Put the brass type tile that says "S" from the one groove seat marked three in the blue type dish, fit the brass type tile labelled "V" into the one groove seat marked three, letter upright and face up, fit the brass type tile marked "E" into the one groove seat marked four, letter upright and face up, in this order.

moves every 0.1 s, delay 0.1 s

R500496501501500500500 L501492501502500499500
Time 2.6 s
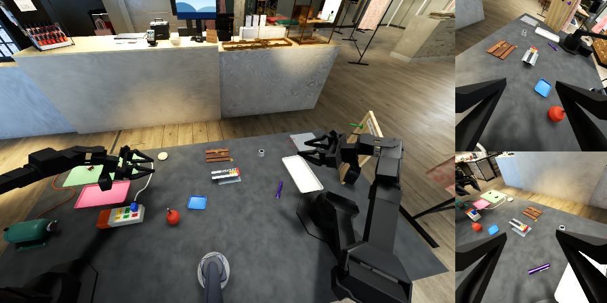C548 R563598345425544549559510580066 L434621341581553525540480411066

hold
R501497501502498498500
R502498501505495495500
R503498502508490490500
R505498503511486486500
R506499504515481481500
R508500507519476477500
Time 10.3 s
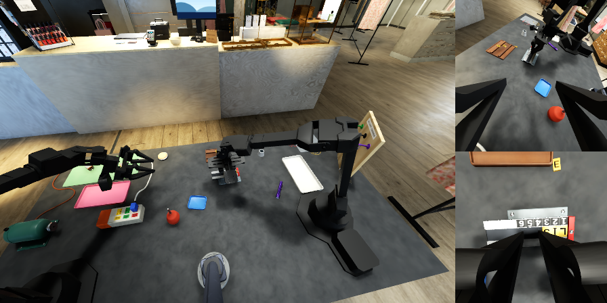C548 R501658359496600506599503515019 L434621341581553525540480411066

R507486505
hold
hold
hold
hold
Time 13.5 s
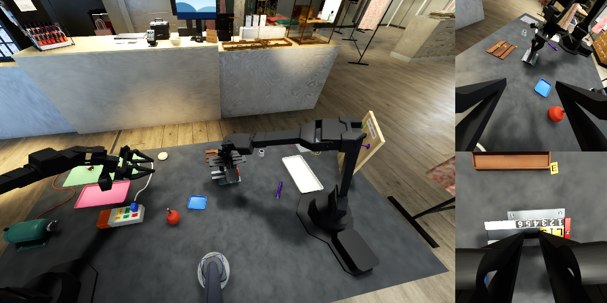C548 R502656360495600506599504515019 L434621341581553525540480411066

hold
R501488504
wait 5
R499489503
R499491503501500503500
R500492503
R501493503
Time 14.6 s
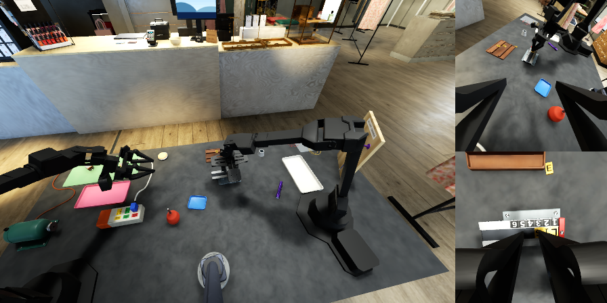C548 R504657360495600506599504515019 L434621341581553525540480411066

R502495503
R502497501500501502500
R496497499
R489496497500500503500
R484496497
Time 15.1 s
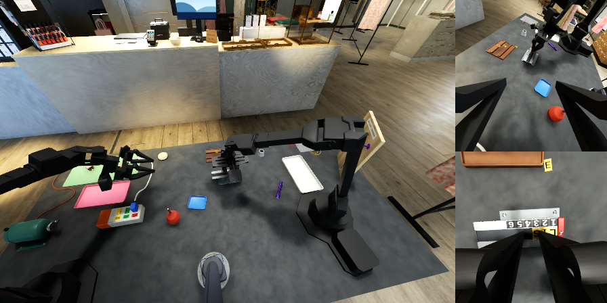C548 R505658360495600506599504515019 L434621341581553525540480411066

R480495497
R479493498
R482492499
hold
hold
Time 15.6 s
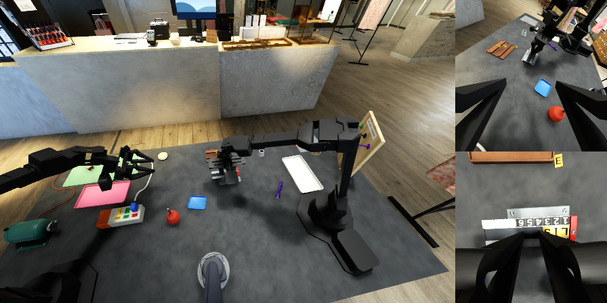C548 R501659359494600505599505515019 L434621341581553525540480411066

hold
hold
R493487503
R493483506502501503500
R495480508503500503500
R498479508
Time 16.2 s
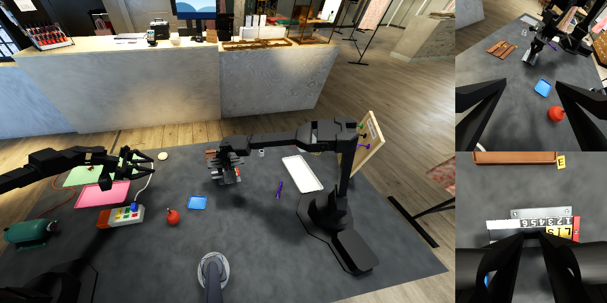C548 R500658359495600505599504515019 L434621341581553525540480411066

R503481507
R507482506502500504500
R509484505
R509487504
R505488503
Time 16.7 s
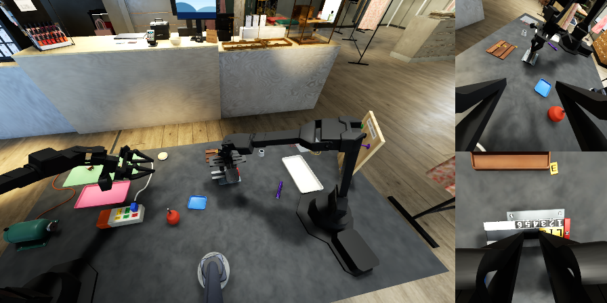C548 R502657360495600506599504515019 L434621341581553525540480411066

hold
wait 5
R499489503
R500490503
R501491503
R502492503
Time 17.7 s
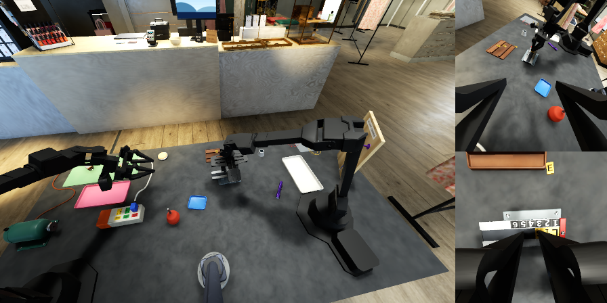C548 R504657360495600506599504515019 L434621341581553525540480411066

R503493502501501503500
R502494501
R496494499500501503500
R489493498
R484493497
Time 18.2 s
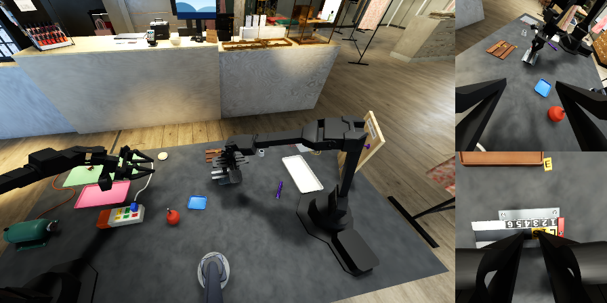C548 R505658360495600506599504515019 L434621341581553525540480411066

R480493496
R480493496
R483492497
R487492499
hold
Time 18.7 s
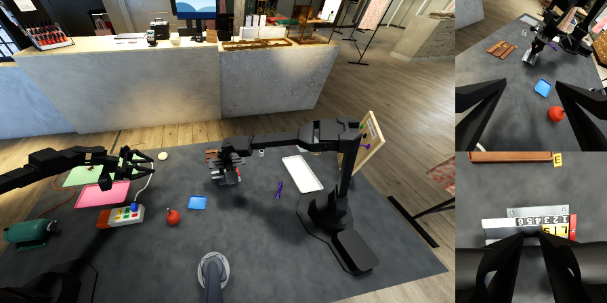C548 R501659358494600505599505514019 L434621341581553525540480411066

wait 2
R494491503501499502500
R496489506502499502500
R497483508
R499478509503500503500
R502478509
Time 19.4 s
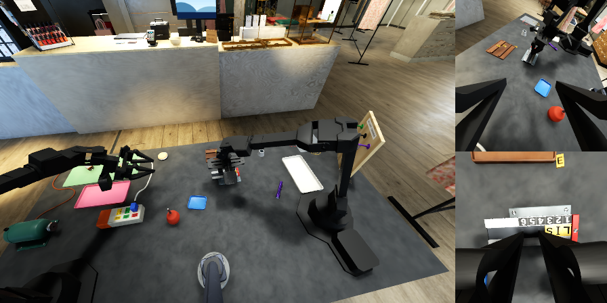C548 R500658358495600505599504515019 L434621341581553525540480411066

R505480507
R506483505502500504500
R507487504
R505488503
hold
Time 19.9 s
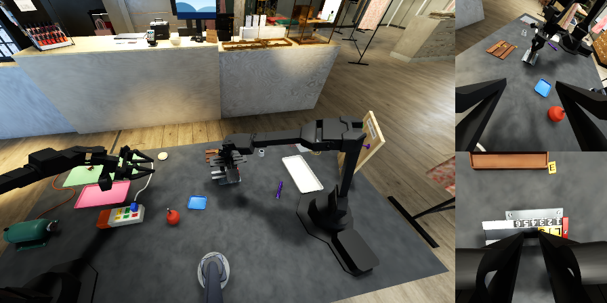C548 R503656360495600506599504515019 L434621341581553525540480411066

hold
hold
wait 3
R500490502500500503500
R501492501499500502500
R502497501498500502500
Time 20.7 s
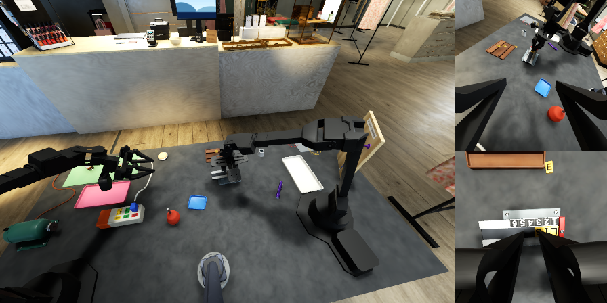C548 R504656360495600506599504515019 L434621341581553525540480411066

R502501502498501501500
R501502503499501501500
R501502503
R500501503
hold
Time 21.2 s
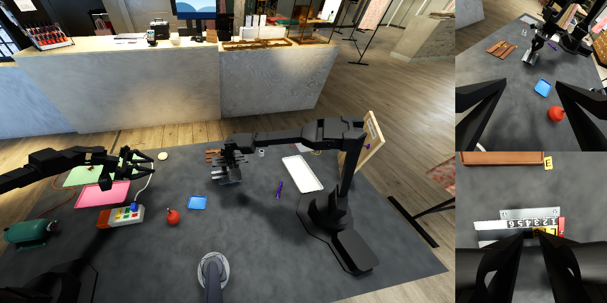C548 R504658360495600504599505514019 L434621341581553525540480411066

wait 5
R499497502501500501500
R499498501
R499501500
R499504499
R494503498501500501500
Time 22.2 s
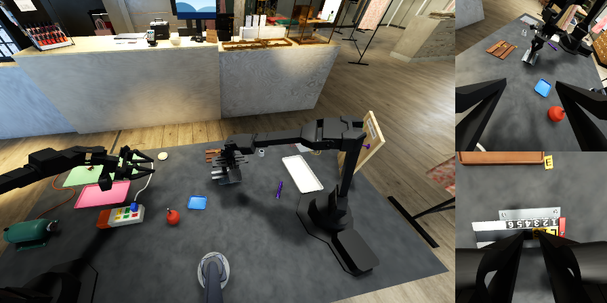C548 R505659360495600504599504515019 L434621341581553525540480411066

R488499497502500502500
R483497496501499503500
R478496495501499503500
R479496495
R482496495
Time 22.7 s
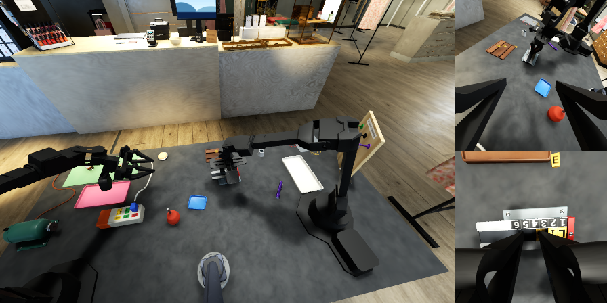C548 R502660359494600505599505514020 L434621341581553525540480411066

R486496496
hold
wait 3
R493489500501500503500
R494483501
R499482502
